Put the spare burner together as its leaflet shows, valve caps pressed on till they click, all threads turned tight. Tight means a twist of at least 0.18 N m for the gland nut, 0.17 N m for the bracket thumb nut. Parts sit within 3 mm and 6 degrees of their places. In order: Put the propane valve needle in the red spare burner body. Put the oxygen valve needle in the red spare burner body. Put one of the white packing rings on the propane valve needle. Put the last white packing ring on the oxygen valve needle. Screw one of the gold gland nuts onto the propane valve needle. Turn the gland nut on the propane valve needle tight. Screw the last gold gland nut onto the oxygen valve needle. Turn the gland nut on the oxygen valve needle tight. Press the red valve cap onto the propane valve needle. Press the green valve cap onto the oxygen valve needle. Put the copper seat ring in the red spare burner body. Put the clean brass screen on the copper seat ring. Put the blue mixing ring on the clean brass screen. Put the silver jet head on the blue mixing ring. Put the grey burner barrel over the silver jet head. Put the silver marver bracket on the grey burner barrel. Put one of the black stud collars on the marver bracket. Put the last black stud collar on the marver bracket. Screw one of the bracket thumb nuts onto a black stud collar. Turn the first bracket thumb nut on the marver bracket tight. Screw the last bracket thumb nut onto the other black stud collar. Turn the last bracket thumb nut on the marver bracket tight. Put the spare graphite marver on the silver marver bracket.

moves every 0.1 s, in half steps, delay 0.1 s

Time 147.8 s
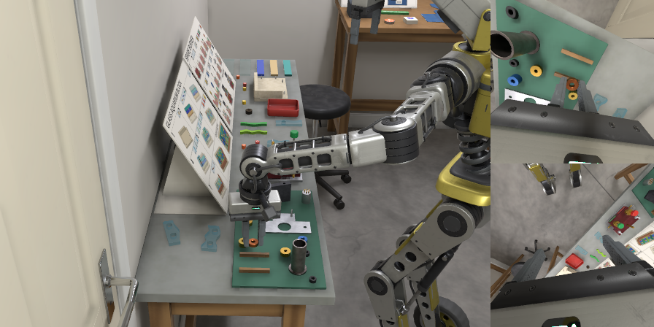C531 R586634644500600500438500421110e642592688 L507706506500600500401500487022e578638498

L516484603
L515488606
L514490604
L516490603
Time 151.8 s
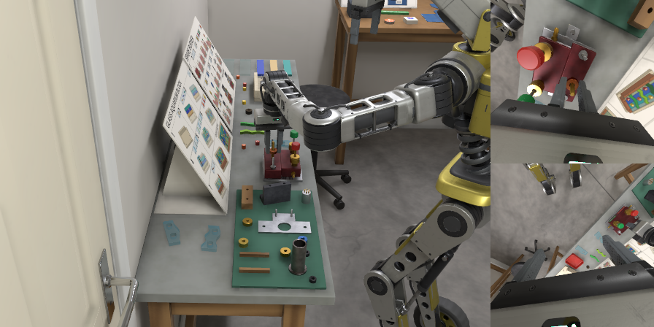C531 R586634644500600500438500421110e642592688 L521710604500600500401500487022e545653536

L500514500500500500509
hold
hold
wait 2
L500484500
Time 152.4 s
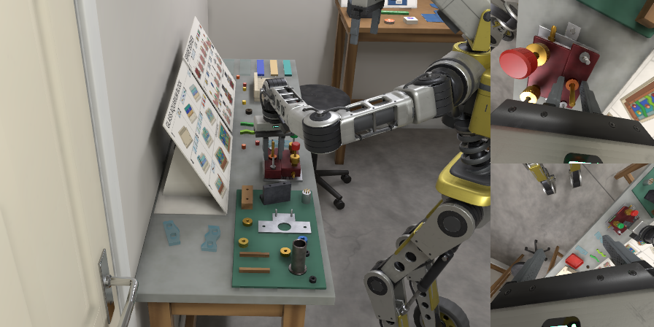C531 R586634644500600500438500421110e642592688 L521712604500600500401500487031e545653536

L500468500
L500450500
L500440500
L499438496e497474499
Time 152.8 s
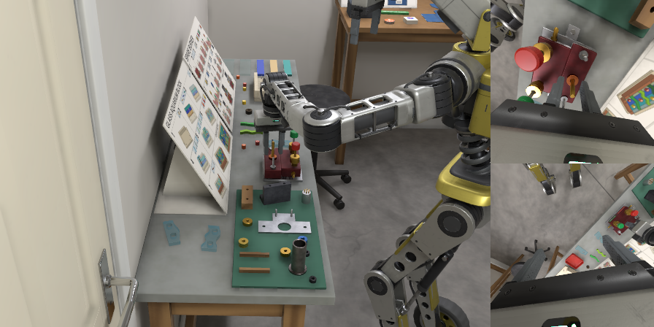C531 R586634644500600500438500421110e642592688 L521704604500600500401500487031e545650536

L497446486500500500503
L492468462
L486490435
L479506412
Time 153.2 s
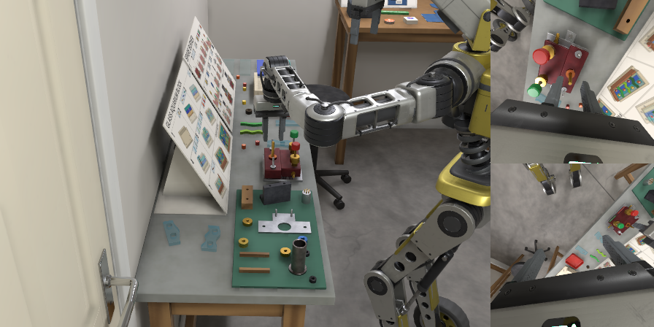C531 R586634644500600500438500421110e642592688 L520695599500600500401500487034e547647530

L475512400
L475516396
L476516393
L476514393
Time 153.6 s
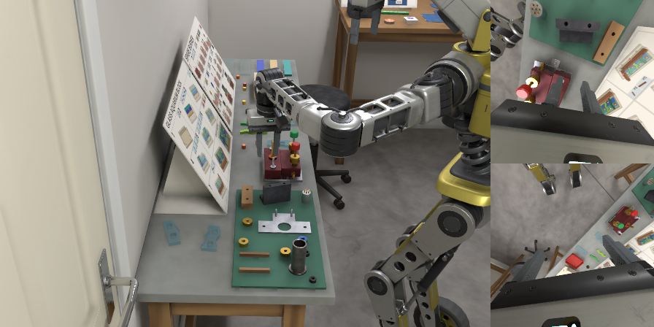C531 R586634644500600500438500421110e642592688 L515698577500600500401500487034e556645515

L474514394
L475516396
L474516394
L474516394
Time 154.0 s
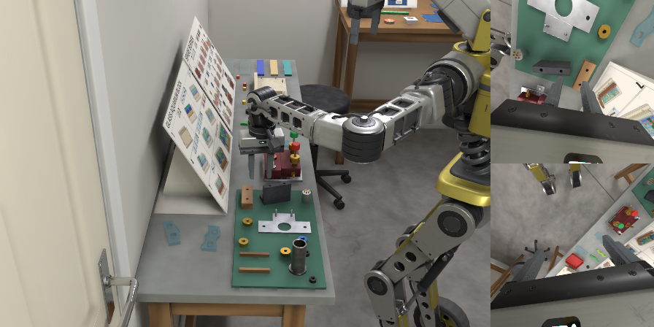C531 R586634644500600500438500421110e642592688 L509701552500600500401500487034e565642506

L475514396
L475514396
L477516395
L477520402
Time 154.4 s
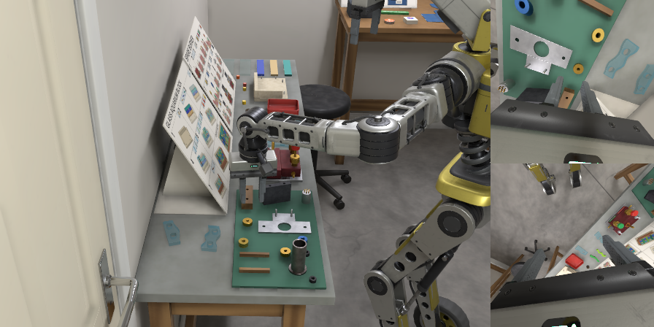C531 R586634644500600500438500421110e642592688 L504704532500600501401500487034e570639502

L480524414
L485530439
L492532467
L497526486498500501500
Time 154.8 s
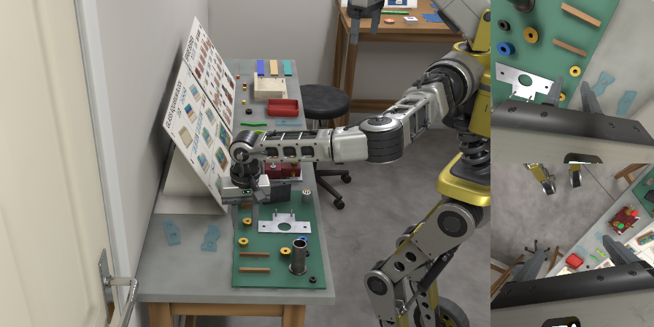C531 R586634644500600500438500421110e642592688 L501711515500600501401500487034e570640503

L499516496
L500506500
hold
L500500500
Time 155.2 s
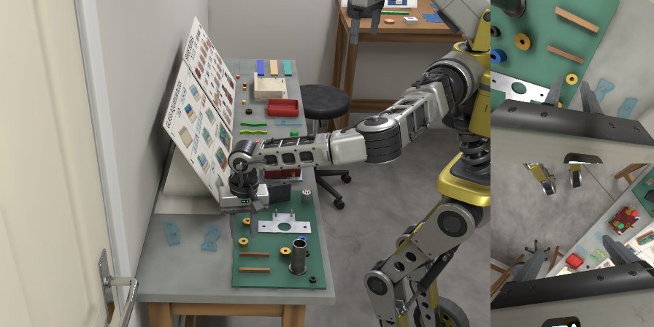C531 R586634644500600500438500421110e642592688 L501713515500600500401500487034e570640503

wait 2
L500514500
L501528502
L502532499
L502526499
